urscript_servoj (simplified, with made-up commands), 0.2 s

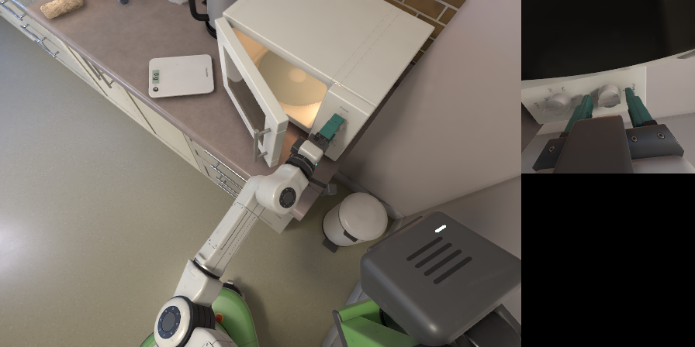R joints -139 56 90 99 -103 -7 -43, 559 564 1103, 81 58 0, 0 0 100, 61. Torso joints 454. Camera 277 293 1659, 13 34 -93, 96 -27 4
servoj([-2.4206, 0.9800, 1.5710, 1.7340, -1.8037, -0.1300, -0.7553])
rq_move(90)
set_torso([0.454])

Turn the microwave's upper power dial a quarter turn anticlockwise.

servoj([-2.4122, 0.9839, 1.5668, 1.7266, -1.8054, -0.1322, -0.7570])
